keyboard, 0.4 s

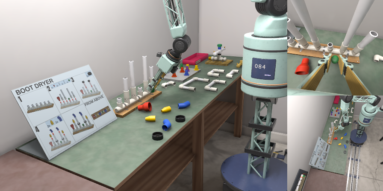R 22 554 1660, -50 81 32, 54 0 84, 30. Base. Camera 650, -2 34 94, 100 6 0

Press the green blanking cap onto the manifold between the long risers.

> a50 r39 w6 j1 x30
